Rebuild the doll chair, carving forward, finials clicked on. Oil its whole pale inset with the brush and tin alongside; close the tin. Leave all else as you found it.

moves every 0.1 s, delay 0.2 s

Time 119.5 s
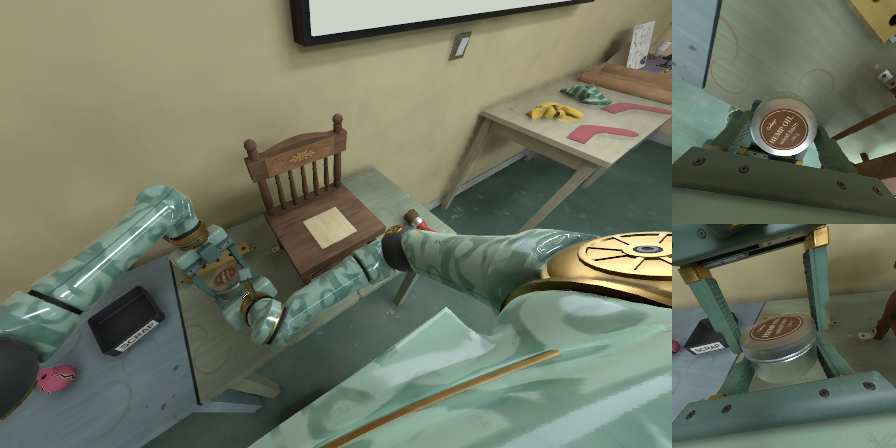C550 R431634313431543559565500576076e532592310 L429627311527594478537510592084e401569252 E469550

L501500499484449512500
L500500499483448512500
L500500499483448513500
L501500499484448513500
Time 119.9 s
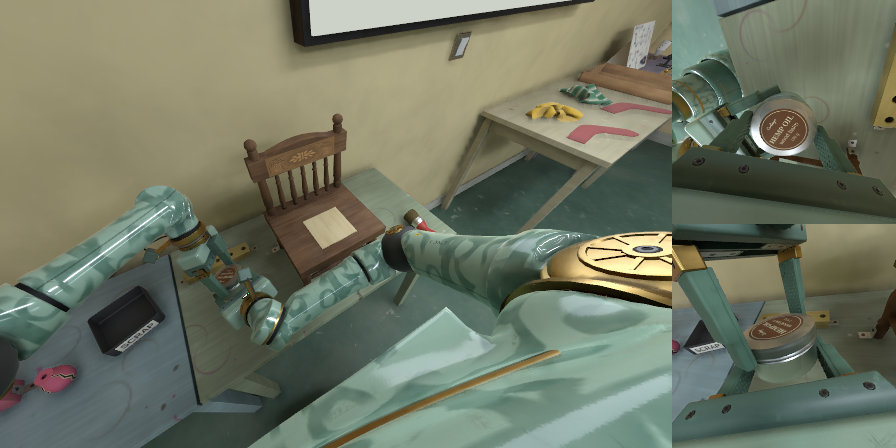C550 R431634313431543558565500576076e532592311 L430627311527594479461531587084e399565253 E469550

L501500498484448513500
L501500498484448512500
L501501499484449512500
L501501499485452512500
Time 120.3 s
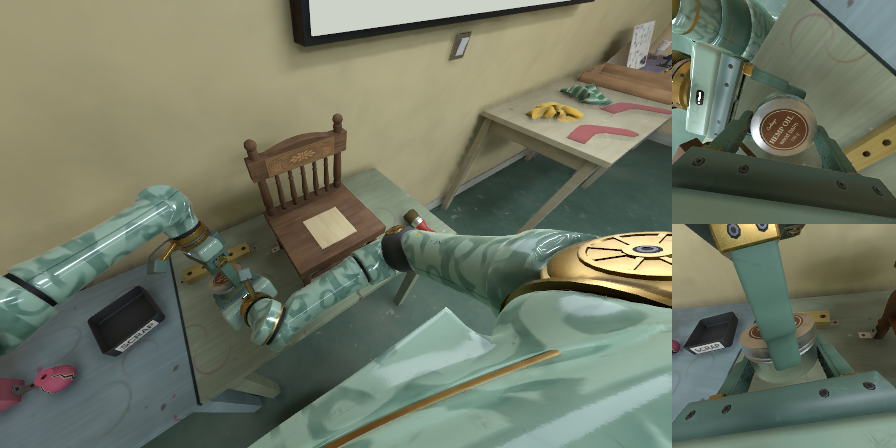C550 R431634313431543558565500576076e532592311 L429626311527594479409532525084e398560254 E469550

R500498500 L501501498486457510500e501488505
L501501498491474506500
hold
L501501498499499500500
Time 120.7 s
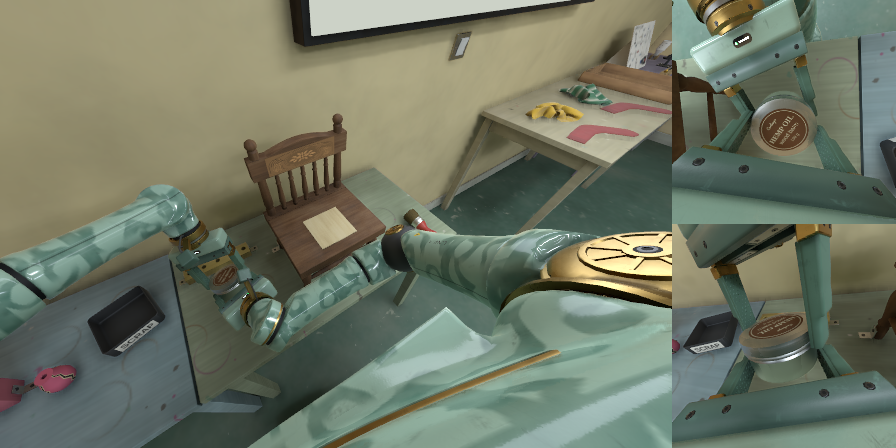C550 R431634313431543558564500576076e532592311 L429626311527594478411516458084e398555256 E469550

hold
R500498500501500501500
hold
R500498500501500501529
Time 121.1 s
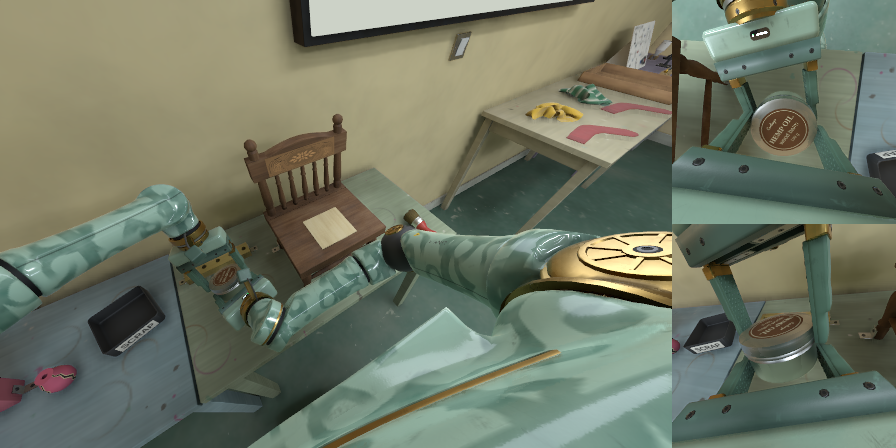C550 R431634313431543558564500577076e532592311 L429626311527594478412514454084e398555256 E469550

hold
hold
R501501499
hold
hold
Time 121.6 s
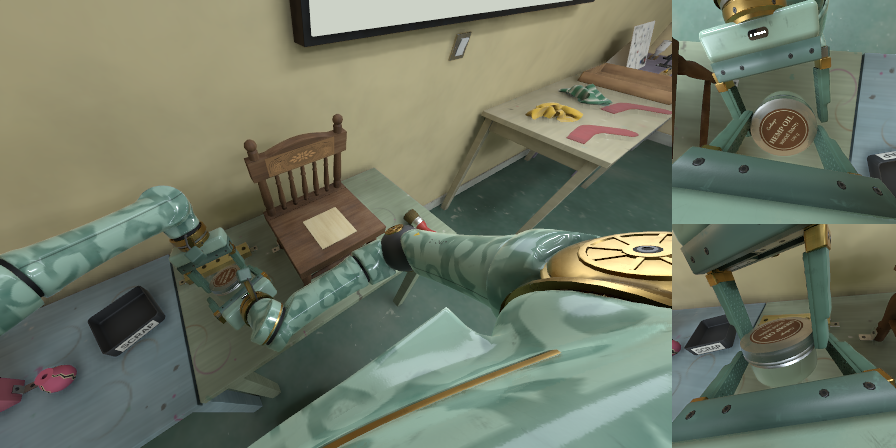C550 R431634313431542559564500577105e532592311 L430627311527594478412515455084e398556256 E469550

R502499499 L500499500
R508495494
R516490488 L501500501
R527484485498500498500e519501505 L501505505503500503500
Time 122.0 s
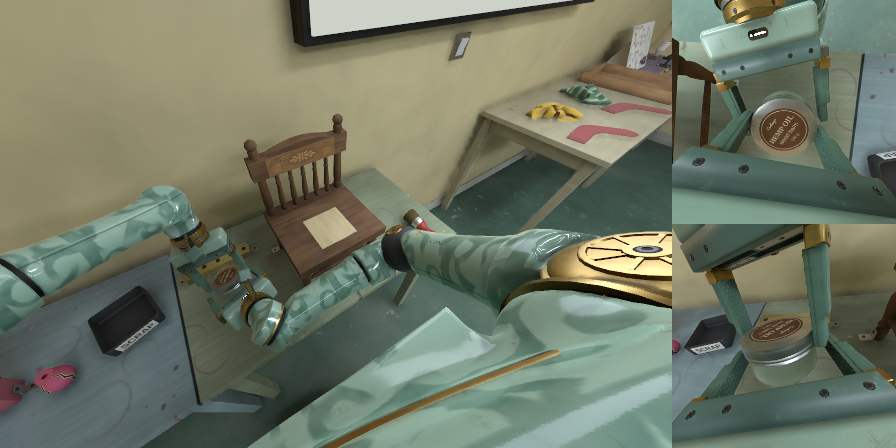C550 R431633312431542559564500577105e533593311 L430627311527594478412515455084e398556256 E469550

R535478487496500496500 L502512510505499506500
R537474504493500491500 L503522516508499510500
R536473522490500487500 L504530521511500513500
R535473531488500485500 L504533521512500514500
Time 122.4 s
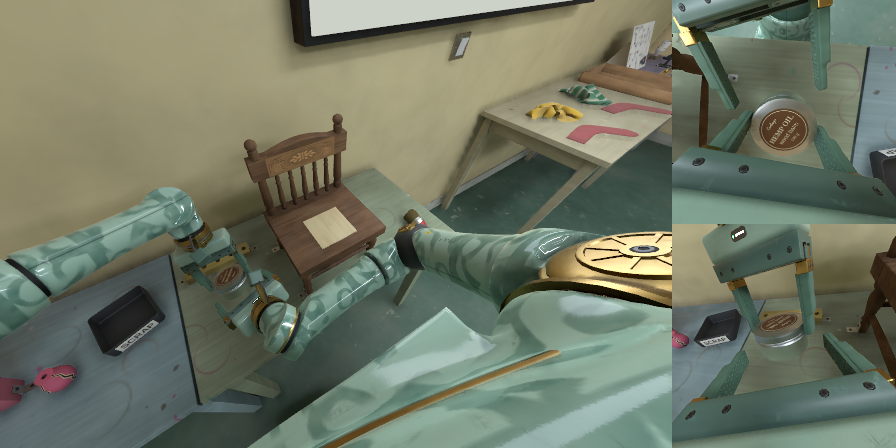C550 R443626307432547556564500577105e543591315 L430631314522596482412512455084e402558258 E469550

R535473533488500485500 L503533518511500512500
R535473533488499485500e526456527 L501529511508500508500
R536473532488500484500 L500526505504500505500
R536472532487501485500 L500521502
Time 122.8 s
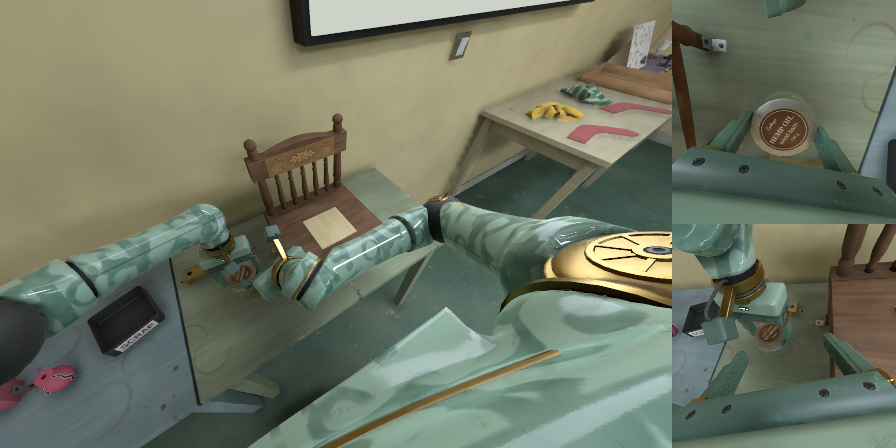C550 R458614320444569546564500577105e556576326 L431645322504600497410502456084e409564260 E469550

R534474530487502487500 L500516500
R522482519491502492500e514487502 L500509499501500500500
Re503515493 L500503499
Re497529489
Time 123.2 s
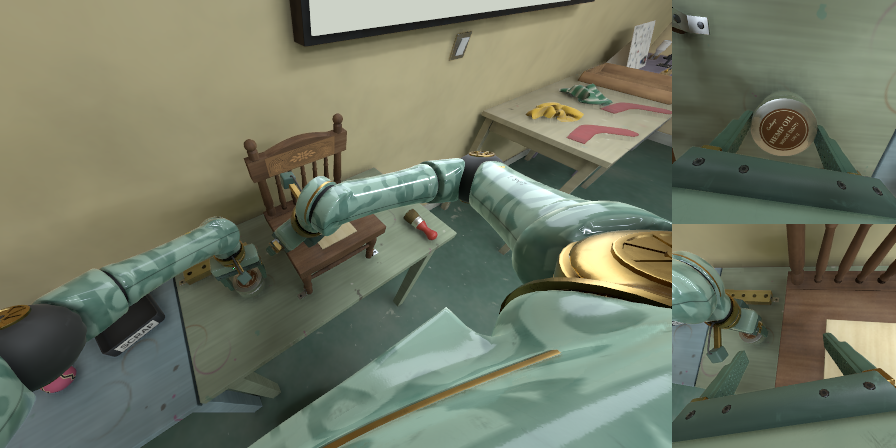C550 R472603333459585534565501576105e565562331 L431653323500600499410500456084e413568261 E469550

Re495531487
R500499500e494532485
Re493531483
R507496505497505500466e498521487 L500505499
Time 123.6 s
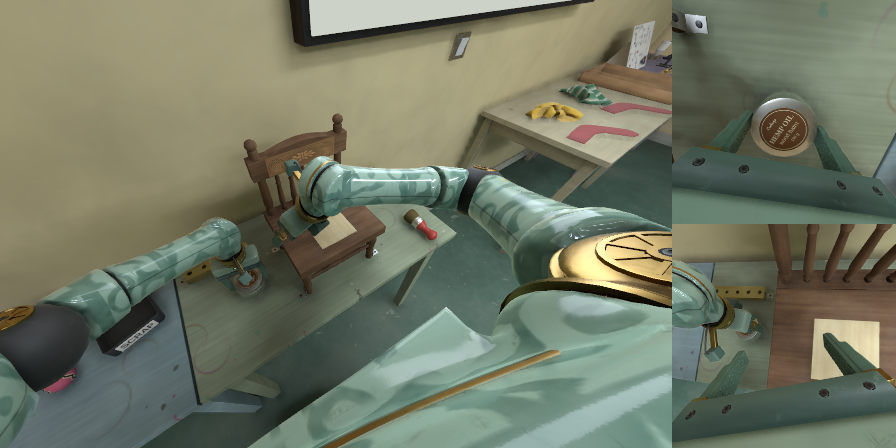C550 R473603333461586532565502576105e564575326 L431653323500600499410500456084e413568261 E469550

R522490515491515500500e511499498 L500509499
R533488520487525503500e523486503 L500512499
R532493517486534508500e528489500
R527499512486538512500e529495494 L500512499500497500500
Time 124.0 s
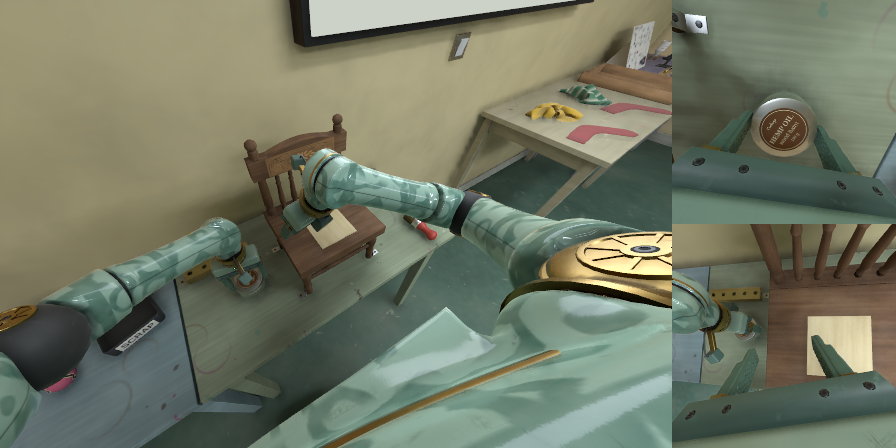C550 R480600337465589530575508565071e568577324 L431653324500600499410500456084e414568262 E469550

R525502510487539514500 L500512499500491500500
R526502510488540514500 L500512499500486500500
R526503510487540515500 L500512499500484500500
R526503509487539515500 L500512499500484500500
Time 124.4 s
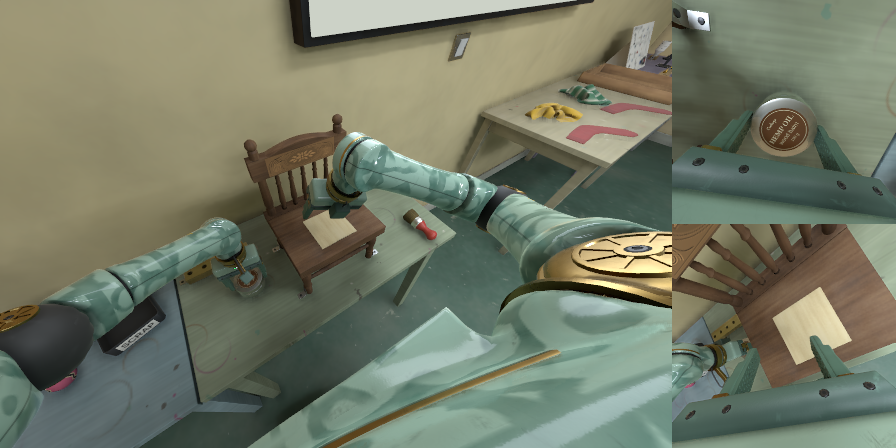C550 R492599342465588532594533513071e580575320 L431653324500600499414500449084e414568262 E469550

R526504509487538516500e530494485 L500512499500483500500
R526504508487538516500e529493483 L500512499500483500500
R526505508486538517500 L500512499500484500500
R526505508486538517500 L500512499500484500500
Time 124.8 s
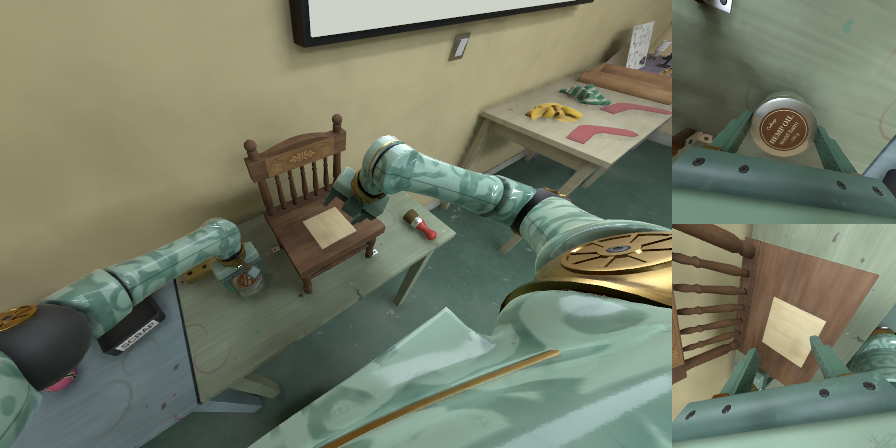C550 R503600345464586536574550454071e593572314 L431653324501600499429500430084e413568262 E469550

R526507508486538517500 L500513499499483501500
R526507508486538518500 L500513499499486501500
R526507508486537518500
R523507507487534517500e521474487
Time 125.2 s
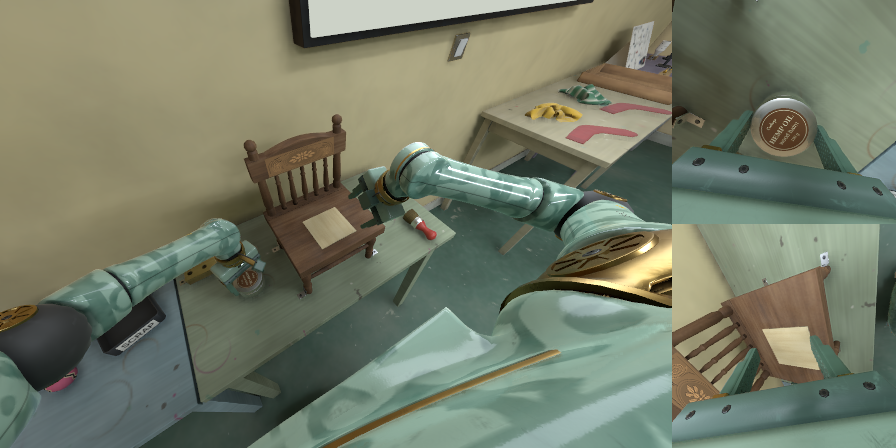C550 R515603348463584540522550416071e606564307 L431653324501600499447500415084e413568262 E469550

R518506506489527514500e515478490
R515505505492521511500e512474494 L499513498499499500500
R514505505493519509500e509469498
R513506504492519510500e507483494
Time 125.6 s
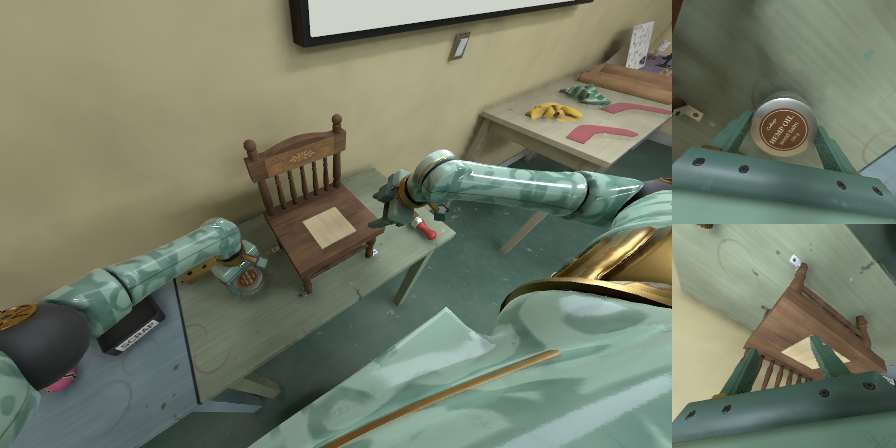C550 R524605350462582543471534410071e613553302 L431653324501600500449500414084e413568262 E469550

R514506505491521512500
R517507505490524513500
R519507506489527515500
R521509507488531518500
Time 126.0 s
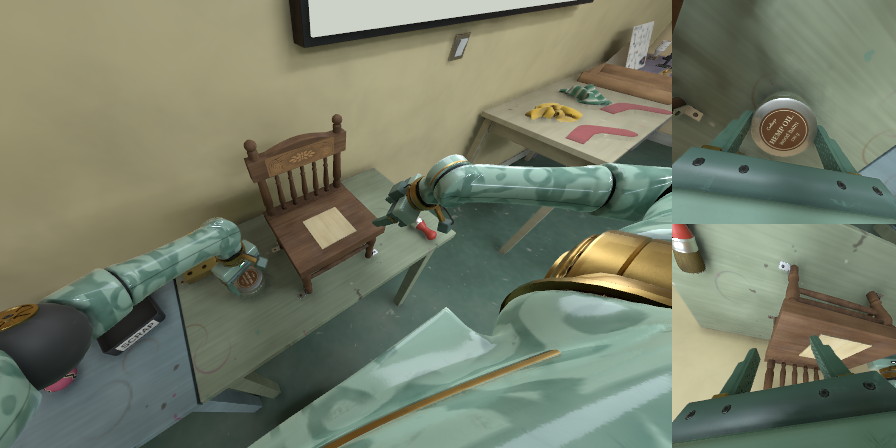C550 R530607351461580545441516420071e617555295 L431653324501600499449500414084e413568262 E469550

R524511508486534520500
R525512508485535522500
R524511508486535522500
R523512507486534522500
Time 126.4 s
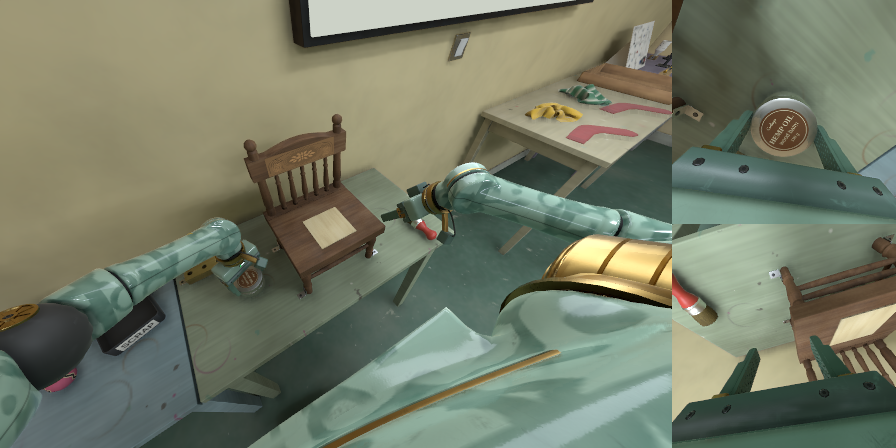C550 R540611354460578548412482456071e618569280 L431653324500600499449500414084e413568262 E469550

R523512508485534523500
R523513508485533523500
R523514508485533523500
R522514508485533524500
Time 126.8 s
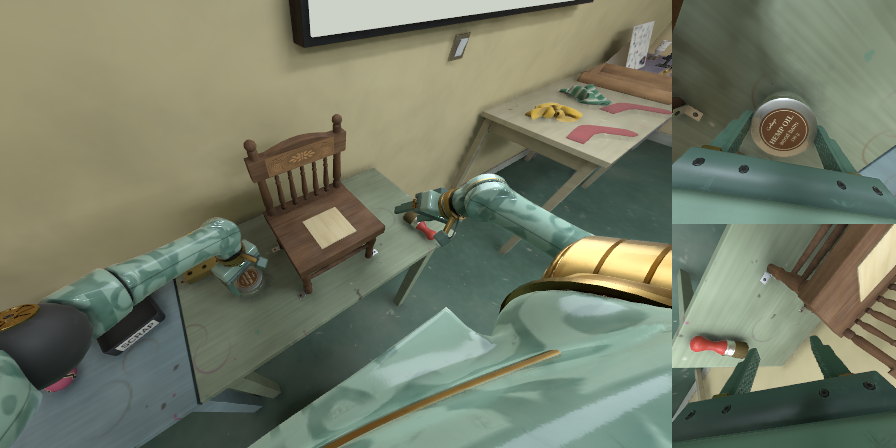C550 R551616356459575552416447510071e615579268 L431653324501600499449500414084e413568262 E469550

R522514509485533524500
R522514509484532524500
R522515509484532525500
R521515509484532526500
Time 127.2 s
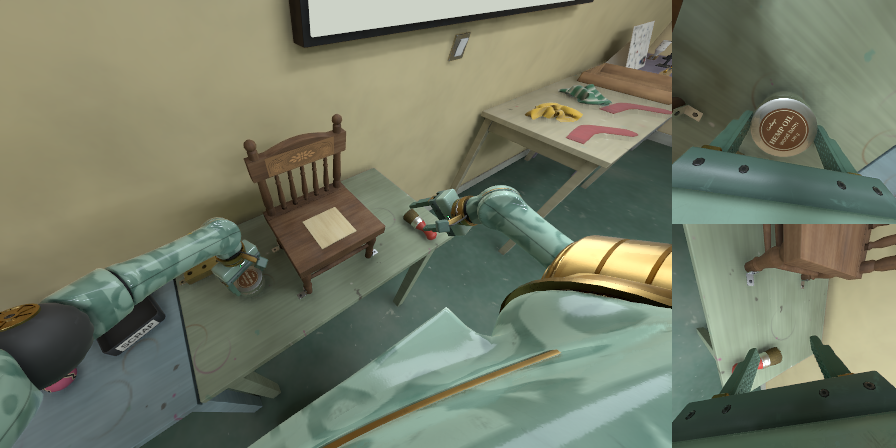C550 R561622359458572555455431557071e611585262 L431653324500600499449499414084e413568262 E469550

R521515510485531526500 L499512497
R520516510484530526500e488513497
R520517510484530526500
R520516510484530526500
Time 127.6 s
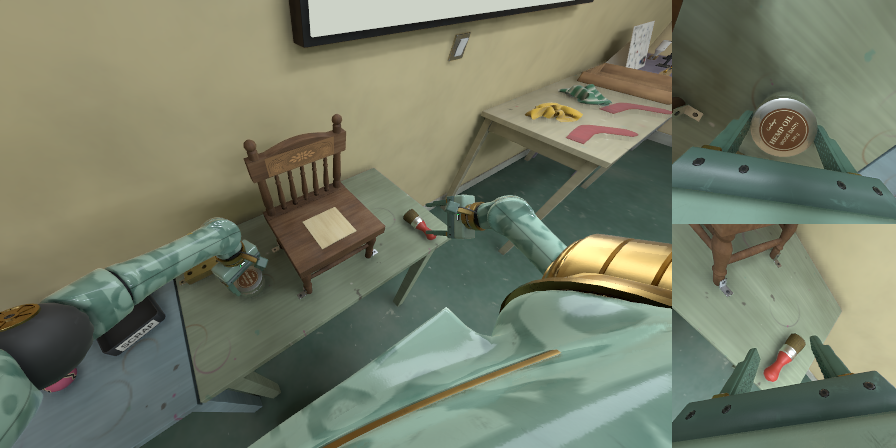C550 R570628363457569558514441580071e607591259 L431653324500600499449500414084e413568262 E469550

R519516511484530526500
R518516510484528526500
R514516510487523522500
R509516510491517515500
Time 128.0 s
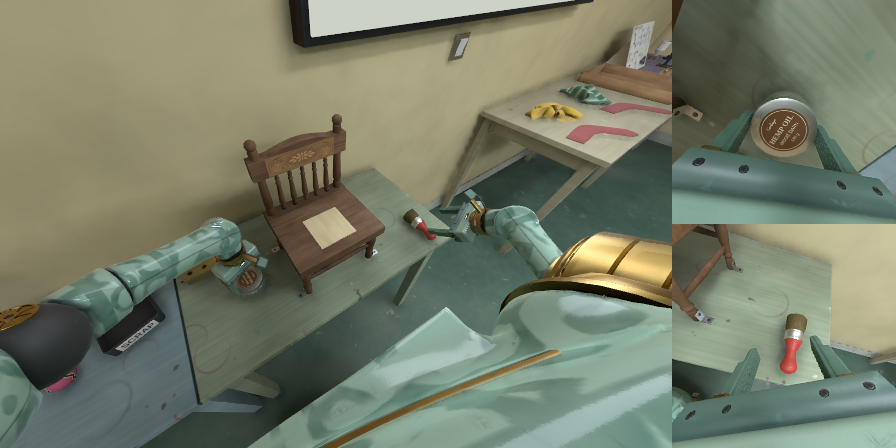C550 R579635367456566561566477572071e603594261 L431653324500600499450500414084e414568262 E469550

R502516510495510508500
R497516509498504503500
R496512507
R497506503
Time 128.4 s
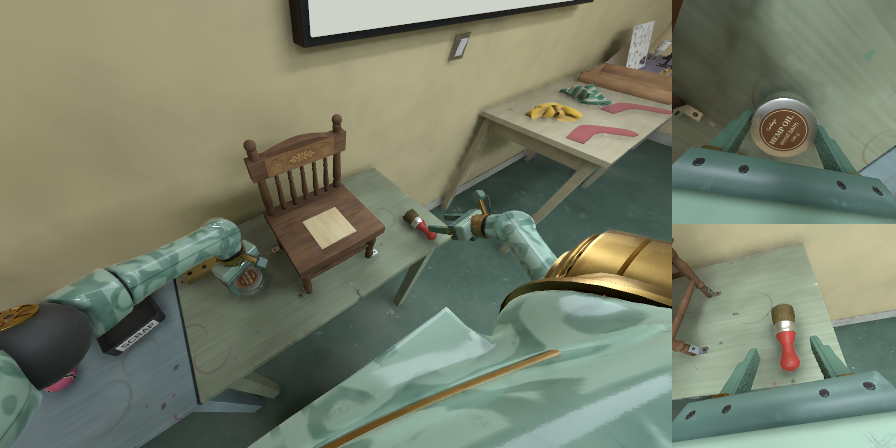C550 R582642371456564563582500557071e600596265 L431653324500600499450500414084e414568262 E469550

hold
hold
hold
hold
